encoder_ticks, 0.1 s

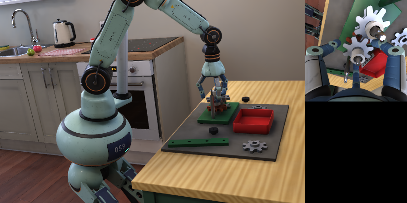R joints -38 17 107 -9 48 30, 349 277 111, 0 0 -100, 97 23 0, 83, tips 0 -50 147, 43 25 146, -43 25 146. Torso joints 161. Base. Camera 1054 -973 587, -61 73 -31, 79 60 -12
1618,2237,3265,1944,2596,2390,83,0,-50,147,43,25,146,-43,25,146,161,0,0,2048

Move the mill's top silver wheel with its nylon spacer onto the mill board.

1619,2242,3268,1943,2586,2391,83,0,-50,147,43,25,146,-43,25,146,161,0,0,2048
